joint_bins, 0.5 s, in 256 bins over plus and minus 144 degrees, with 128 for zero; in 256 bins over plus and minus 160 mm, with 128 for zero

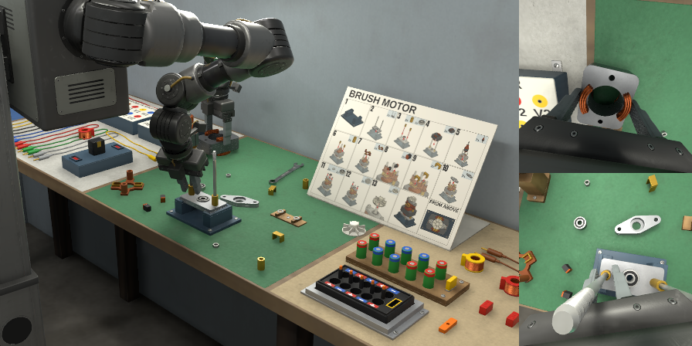R joints 79 -4 -128 116 -58 -51 -5, 372 -4 949, 37 22 -90, 51 -86 0, 25. L joints 78 10 -131 32 -53 28 -55, 659 296 928, 0 0 -100, -1 -100 0, 84. Torso joints 928. Base. Camera -479 -1361 1678, 57 72 -40, 79 -61 1

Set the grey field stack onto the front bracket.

134 126 131 135 120 131 139 57 134 133 133 142 124 121 130 174 128 128 128 128
